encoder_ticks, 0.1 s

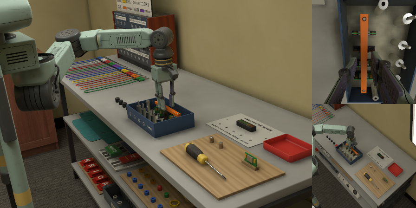R joints -60 101 85 110 77 91 42, 688 30 69, 0 0 -100, -100 5 0, 30. Torso joints 610. Base. Camera -8 -1182 576, 44 83 -34, 86 -50 -8
1369,3203,3015,3297,2928,3082,2529,30,610,0,0,2048

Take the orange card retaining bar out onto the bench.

1368,3198,3022,3301,2936,3075,2528,30,610,0,0,2048
